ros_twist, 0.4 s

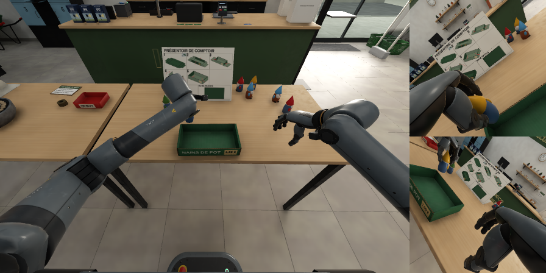R 529 -304 911, 10 4 -99, 92 38 11, 62, tips 17 7 124, 27 85 125, 6 86 125, -16 86 121. L 683 75 907, 11 0 -99, -99 -1 -11, 36, tips 16 -18 124, 26 -71 125, 6 -71 124, -14 -65 121. Base. Head 0 48. Camera 129 0 1344, 67 0 -74, 0 -100 0

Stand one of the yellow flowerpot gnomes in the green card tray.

right_twist: {linear: {x: 0.000, y: 0.000, z: 0.000}, angular: {x: 0.00, y: 0.00, z: 0.00}}
right_gripper: {position: 0.062}
right_thumb: {thumb_x: 0.000, thumb_y: 0.000, thumb_z: 0.000}
right_index: {index_x: 0.000, index_y: 0.000, index_z: 0.000}
right_middle: {middle_x: 0.000, middle_y: 0.000, middle_z: 0.000}
right_ring: {ring_x: 0.000, ring_y: 0.000, ring_z: 0.000}
left_twist: {linear: {x: -0.057, y: -0.220, z: -0.009}, angular: {x: 0.00, y: 0.00, z: -0.01}}
left_gripper: {position: 0.021}
left_thumb: {thumb_x: 0.000, thumb_y: 0.000, thumb_z: 0.000}
left_index: {index_x: 0.000, index_y: 0.000, index_z: 0.000}
left_middle: {middle_x: 0.000, middle_y: 0.000, middle_z: 0.000}
left_ring: {ring_x: 0.000, ring_y: 0.000, ring_z: 0.000}
cmd_vel: {linear: {x: 0.000, y: 0.000}, angular: {z: 0.000}}
head: {pan: 0.00, tilt: 0.00}
